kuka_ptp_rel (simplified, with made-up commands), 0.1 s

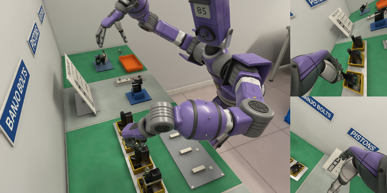R joints 155 28 -71 74 -101 102 -136, 587 -121 1182, 0 0 -100, 100 0 0, 96, tips 15 -12 123, 21 106 124, 4 106 125, -13 107 122. L joints 134 55 -87 73 111 -69 -33, 626 286 936, 0 0 -100, -66 75 0, 9, tips 15 -34 125, 25 -57 127, 6 -59 126, -10 -43 56. Torso joints 280. Base. Camera 733 726 1491, -26 -76 -59, -94 35 -4

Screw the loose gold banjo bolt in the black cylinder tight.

R: PTP_REL {A1 -0.05, A2 -0.02, A3 -0.02, A4 -0.12, A5 -0.03, A6 -0.06, A7 -0.09}
L: PTP_REL {A1 1.73, A2 0.96, A3 -2.07, A4 4.96, A5 -8.16, A6 1.27, A7 15.94}
L: GRIP(17.1)
L: SET_thumb({thumb_x -0.1, thumb_y 2.4, thumb_z 0.1})
L: SET_index({index_x 0.1, index_y -5.1, index_z -0.8})
L: SET_middle({middle_x 0.0, middle_y -1.7, middle_z 0.1})
L: SET_ring({ring_x 0.0, ring_y 0.6, ring_z 3.0})
